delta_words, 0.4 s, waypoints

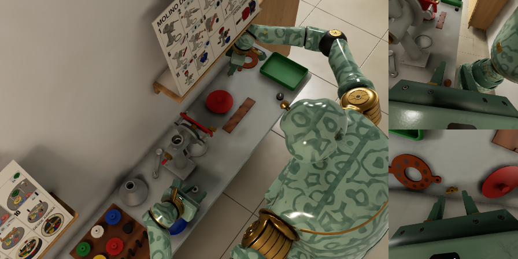R 49 1460 1053, -25 97 3, -17 -1 -99, 41. L -82 1382 518, 50 61 62, 78 0 -63, 37. Base. Camera 2315, -6 88 47, 100 7 0

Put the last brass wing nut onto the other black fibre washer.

R left 10 down 40 away 4 ccw 2 L right 0 B500500500
